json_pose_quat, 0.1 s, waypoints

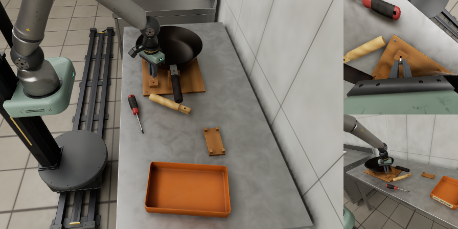R 529 -26 81, 0 1 -100, -61 80 0, 10. Base. Camera 519 -884 801, 7 65 -76, 99 -10 0
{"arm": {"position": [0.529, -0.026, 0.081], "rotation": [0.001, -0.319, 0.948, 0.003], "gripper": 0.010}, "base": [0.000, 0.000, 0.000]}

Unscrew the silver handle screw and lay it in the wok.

{"arm": {"position": [0.527, -0.027, 0.072], "gripper": 0.000}, "base": [0.000, 0.001, 0.000]}
